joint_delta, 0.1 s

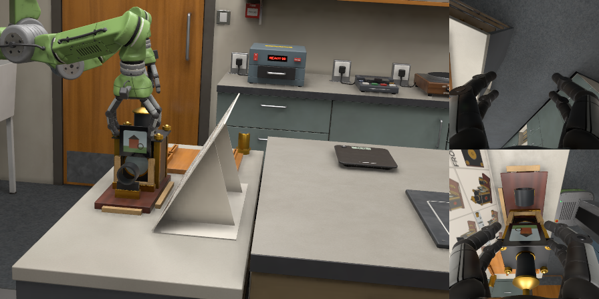R joints 15 5 77 25 136 140 -65, 555 -281 187, 0 17 -99, -100 1 0, 71, tips 18 -46 147, 18 42 147, -18 49 147, -18 -47 147. L joints 39 -1 41 87 71 -157 -37, 439 467 172, 18 8 -98, -38 92 0, 93, tips 18 54 147, 18 -54 146, -18 -54 147, -18 54 147. Torso joints 772. Base. Camera 905 -1797 543, -8 97 -25, 99 9 6

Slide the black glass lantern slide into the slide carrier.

R500499499501501499501499t500501500i500500500m500497500r500504500 L500500500500500500500501t500500500i500500500m500500500r500500500 B500500500
